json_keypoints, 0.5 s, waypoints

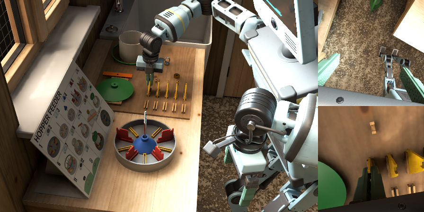R 449 -418 59, 0 0 -100, -97 26 0, 3. L 359 376 398, 0 0 -100, 0 -100 0, 110. Base. Camera 633 862 1082, -13 -73 -67, -99 15 4
{"right": {"points": [448.5, -418.7, 179.4, 460.0, -421.2, 59.4, 437.5, -415.1, 59.4]}, "left": {"points": [358.3, 375.6, 517.7, 358.7, 310.6, 397.8, 358.6, 440.6, 397.7]}, "base": [0.0, 0.0, 0.000]}

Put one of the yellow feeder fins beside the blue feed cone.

{"right": {"points": [455.5, -402.5, 257.9, 466.1, -403.5, 138.0, 446.1, -400.0, 137.9]}, "left": {"points": [358.3, 375.7, 517.8, 358.7, 310.6, 397.8, 358.5, 440.6, 397.8]}}
